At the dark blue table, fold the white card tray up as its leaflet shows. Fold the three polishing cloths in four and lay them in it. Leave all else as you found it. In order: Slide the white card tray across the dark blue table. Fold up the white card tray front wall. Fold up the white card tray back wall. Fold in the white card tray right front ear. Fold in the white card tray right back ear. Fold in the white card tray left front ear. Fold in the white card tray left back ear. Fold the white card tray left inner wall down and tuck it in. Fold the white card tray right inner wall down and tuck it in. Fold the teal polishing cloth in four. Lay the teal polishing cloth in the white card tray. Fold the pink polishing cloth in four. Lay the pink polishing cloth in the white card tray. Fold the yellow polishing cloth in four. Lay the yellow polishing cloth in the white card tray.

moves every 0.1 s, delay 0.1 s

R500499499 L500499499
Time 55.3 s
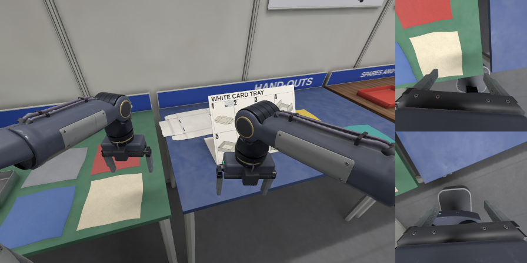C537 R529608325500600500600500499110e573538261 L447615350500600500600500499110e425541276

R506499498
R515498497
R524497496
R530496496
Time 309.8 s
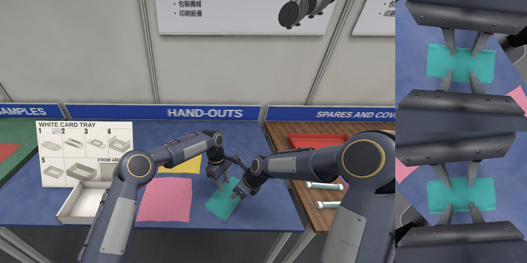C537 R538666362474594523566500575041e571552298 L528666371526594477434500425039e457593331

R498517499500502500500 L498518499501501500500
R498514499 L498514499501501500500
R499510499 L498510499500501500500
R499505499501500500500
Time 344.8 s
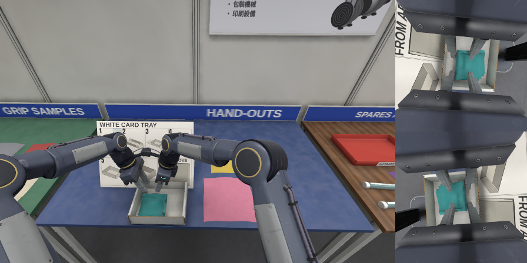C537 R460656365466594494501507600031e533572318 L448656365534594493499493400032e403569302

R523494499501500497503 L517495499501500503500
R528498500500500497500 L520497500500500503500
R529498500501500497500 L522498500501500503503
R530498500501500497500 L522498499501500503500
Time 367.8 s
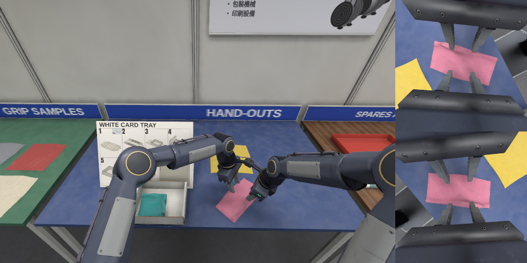C537 R552661358480595524557491581040e579551290 L539662368529595489443508419042e460589329

R494499501498508504500 L500500501497508501500
R494499500499508504503 L501499501497508501500
R495499500499507503500 L501499501496508501500
R496499500499506503500 L500499501497506500500
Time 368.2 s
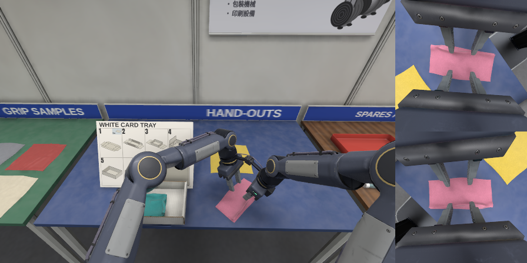C537 R550662359477594524568497573040e579551291 L539662369525595480432503427042e465594330

R497500500499504502500 L499499500498504500500
hold
hold
hold
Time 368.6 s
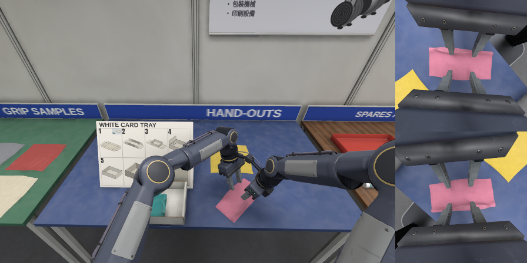C537 R549662359476594524572500569043e579551291 L540662369524594475427500431042e469598330

L499500499
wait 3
R500502499 L498503499
R500507499 L498507499500499500500
R500513499 L498513499
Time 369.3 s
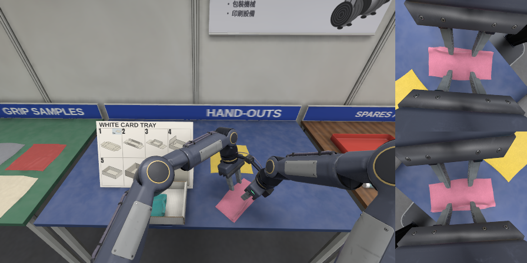C537 R549663359476594524572500569043e579551292 L539663369523594475428500431042e469598330

R500516499 L499516499
R499517499501499500500 L499517499501499500500
R500517499 L499517499
R500514498 L499514498
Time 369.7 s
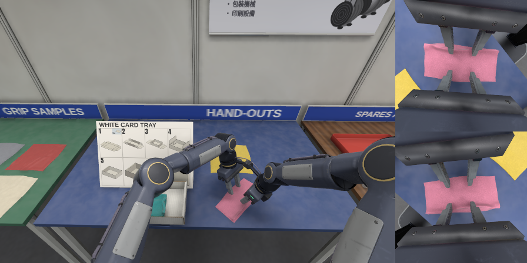C537 R549670359476594525572500570043e579554296 L539670369524594476429500430042e469601330

R500510498 L499510499
R499505499
L499501499
R499499499500499500497 L499499499
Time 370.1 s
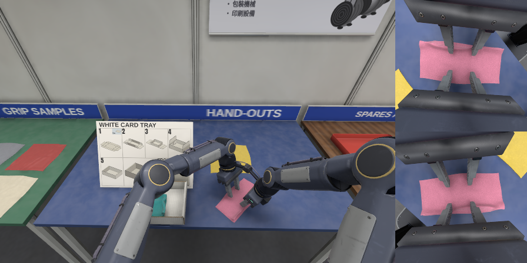C537 R549674359476594525572500570043e580557299 L539674369524594476429500430042e468603331

R499499499500499500508
hold
hold
hold
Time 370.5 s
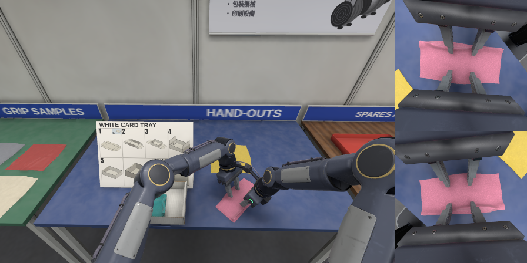C537 R549674359475594525571500571041e580557299 L539674369524594476429500430042e468603331

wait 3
L499500499
R499500499 L500501498
R499501500 L500502498
R498502500 L500502498
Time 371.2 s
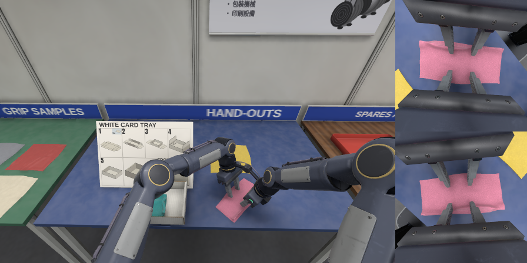C537 R549674359475594525571500571041e580557299 L539674369524594476429500430042e468603331

R498502500 L500503498
L500503498
R499501500500500499493 L500502498500500500493
R499502500 L500502498
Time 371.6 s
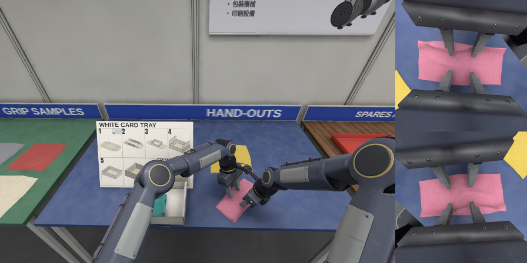C537 R549675359475594525571500571041e580558300 L540676369524594476429500430042e469603331

R499502500
R499502499
L499503498
hold
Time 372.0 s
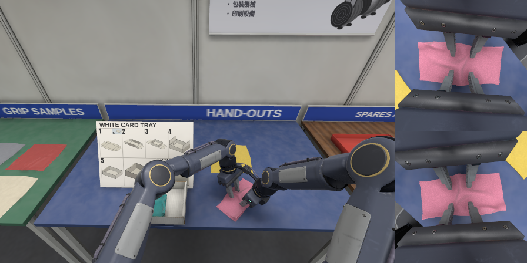C537 R549676360476594524571500571034e579558301 L540676369524594476429500430035e469604331

R500501500500500500493 L499503498499500500493
hold
R500502500 L500503499500500500500
hold
R500501499500501500493 L499503499500500500493
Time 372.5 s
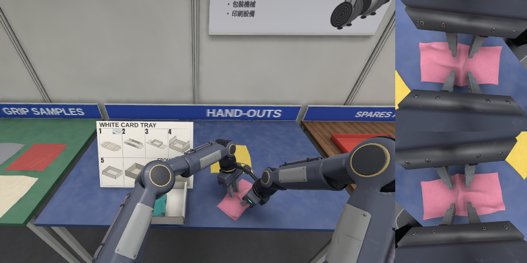C537 R549676360476594524571500571028e580558301 L540676369524594476429500430028e469604331

hold
hold
R499502500
R499502500500500500493 L499502499500500500493
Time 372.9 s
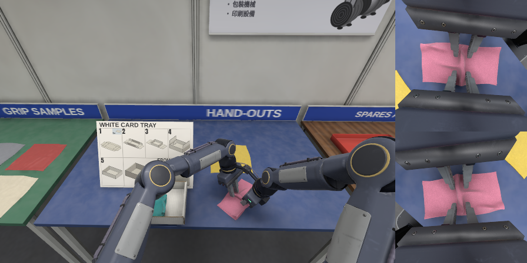C537 R549676360476594524571500570021e580558301 L540676369524594476429500430021e469604331

R500501499
L499503498
R500502499
hold
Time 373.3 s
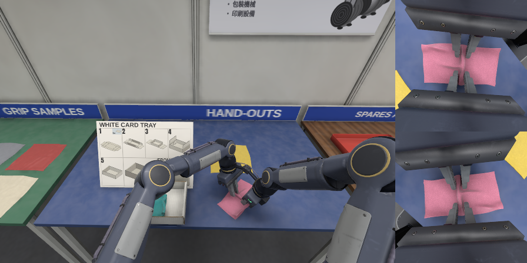C537 R549676360476594524571500570014e580558301 L540676369524594476429500430015e469604331

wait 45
R500502499500500499494 L499503499500500500494
hold
hold
R500502499500500500500
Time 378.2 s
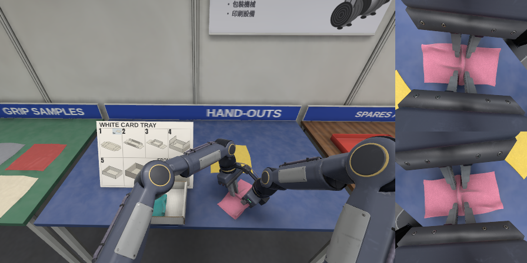C537 R549676360476594525571500570013e579558301 L540676369525594476429500429011e469604331

R500502499500500500497 L499503498500500501497
hold
R499503499500500500497 L500503498500500500497
hold
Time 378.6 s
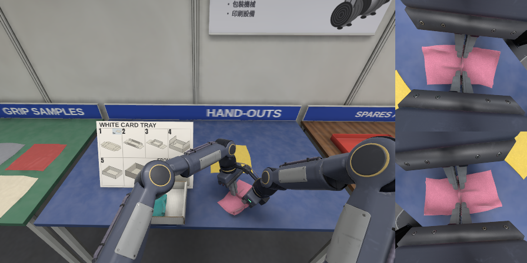C537 R549676360476594525571500570003e580558301 L540676369524594476429500429004e469604331

R500502499 L499503499
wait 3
R499500499 L499501499
R499497498499499499500 L499498499500501501500
R499494498 L499495499
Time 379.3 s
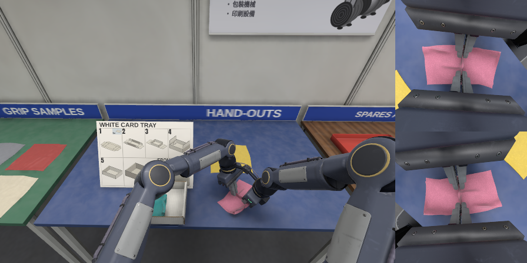C537 R549676360476594525571500570003e580558301 L540676369525594476429500429004e469604331

R500491499500500500500 L499492498
R500489499 L499488498
R499487499 L500486499
R498485500 L500485499
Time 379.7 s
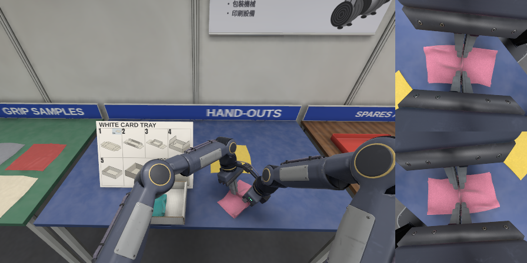C537 R549673359476594524571500570003e579556298 L540673368523594476429500430004e469602331

R499484499 L499485499
R499483500 L499483499
R499482499 L499482499
R499482499 L499482499
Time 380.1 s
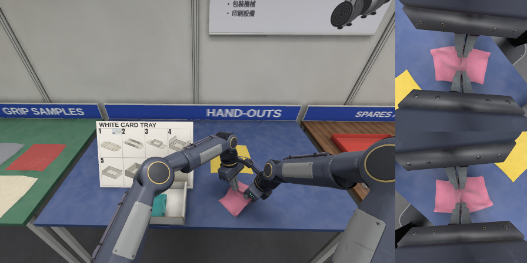C537 R549666360476594524571500570003e579553294 L540666368523594476429500430004e469599330

R499481500 L500481498
R499481500 L500481498
R499482499 L499481499
R499483499 L499483499
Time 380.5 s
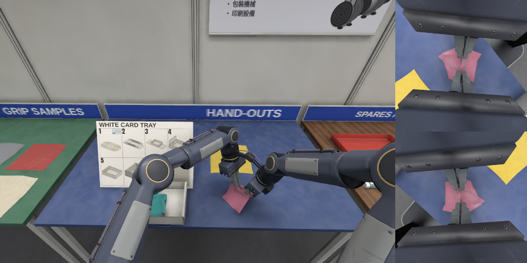C537 R549658360476594524571500570003e579550290 L540658368524594476429500430004e469595329

R499483499 L499483499
R499485499 L499485499
R499487499 L499486499
R499489499 L500489498
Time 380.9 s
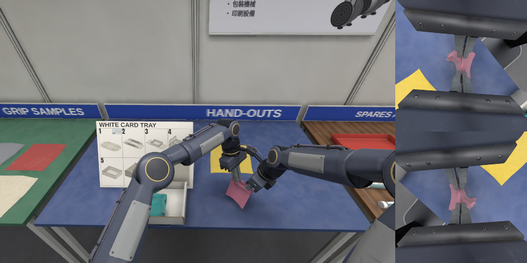C537 R549651360476594524571500570003e578548286 L540651368523594476429500430004e470592328

R499490500 L499491498
R499493499 L499493499
R499495499 L499495499
hold
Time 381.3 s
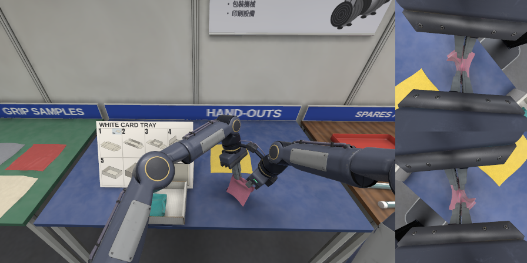C537 R549648360476594524571500571003e578547284 L540648368524594476429500430004e470591327

hold
L499499499
hold
hold
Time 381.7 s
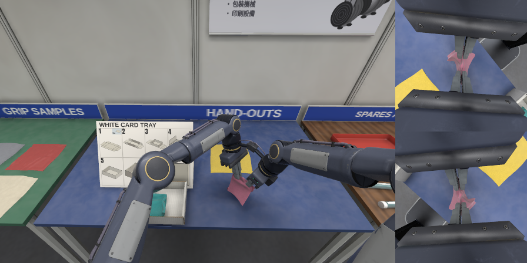C537 R548647360476594524571500571003e578547283 L540647368523594476429500430004e471591327

hold
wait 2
R497499498 L497499497500499500500
R496499496501499500500 L496498496500498500500
R495498494501498500500 L494498494500498499500
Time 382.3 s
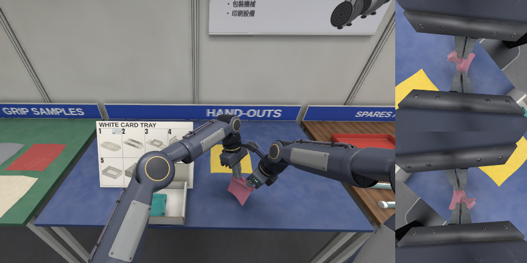C537 R548647360476594524571500570003e578546283 L540647368523594476429499430004e470590327

R493498493500497500500 L492498492500497500500
R491498491499496500500 L490497490500496500500
R490498490499496500500 L489497488499496500500
R488497488499495501500 L486497486499496501500
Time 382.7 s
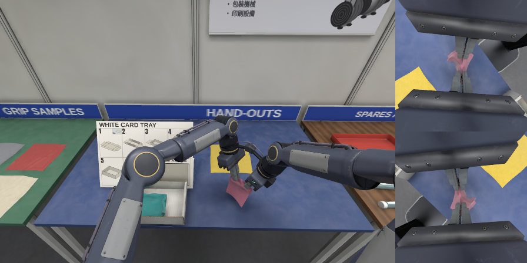C537 R546647357475594523568500573003e578546282 L537647365525594477432500426004e464586327

R486497486499494501500 L485497484499495501500
R486497485499494501500 L484497483499494501500
R485496484499494501500 L483496482499493501500e475488495
R483496482499493501500 L481496481498493501500
